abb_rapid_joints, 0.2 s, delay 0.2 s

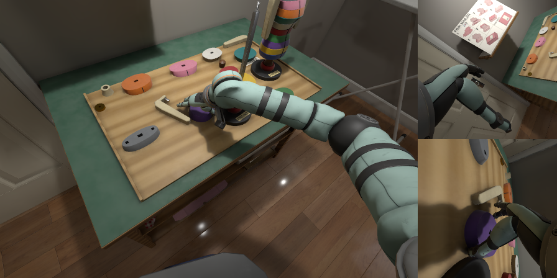R joints 64 46 -53 93 63 -64 13, 625 -130 22, 32 -25 -91, 55 83 -4, 81, tips 13 -4 104, 22 116 86, 5 88 107. L joints 89 116 -29 110 139 -99 56, 419 374 462, 18 -2 -98, -98 9 -18, 81, tips 13 22 97, 18 -100 98, 3 -101 99. Torso joints 166. Base. Head -14 43. Camera 189 -19 508, 54 -18 -82, -24 -97 6
T_ROB_R: MoveAbsJ [64.1,46.1,-53.3,92.6,63.0,-64.3,12.7], vmax, fine, tool0;
T_ROB_R: g_MoveTo 80.6;
T_ROB_R: Set_thumb [13.4,-4.1,103.6];
T_ROB_R: Set_index [21.5,116.3,86.5];
T_ROB_R: Set_middle [4.8,88.4,106.9];
T_ROB_L: MoveAbsJ [88.9,115.7,-28.8,109.5,138.7,-99.1,56.4], vmax, fine, tool0;
T_ROB_L: g_MoveTo 80.6;
T_ROB_L: Set_thumb [13.0,21.6,97.4];
T_ROB_L: Set_index [18.1,-100.2,97.8];
T_ROB_L: Set_middle [3.3,-100.7,98.6];
Set_torso [165.8];
Set_base [0.0,0.0,0.0];
Set_head [-14.4,42.9];

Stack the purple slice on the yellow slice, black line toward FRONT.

T_ROB_R: MoveAbsJ [64.3,46.2,-53.3,92.7,63.2,-64.6,12.9], vmax, fine, tool0;
T_ROB_R: Set_thumb [12.5,-7.4,102.5];
T_ROB_R: Set_index [21.5,117.3,85.4];
T_ROB_R: Set_middle [4.8,90.8,105.8];
T_ROB_L: g_MoveTo 80.5;
T_ROB_L: Set_thumb [13.0,21.7,97.4];
T_ROB_L: Set_index [18.2,-100.2,97.9];
T_ROB_L: Set_middle [3.3,-100.2,99.2];
Set_base [-0.1,0.0,0.0];
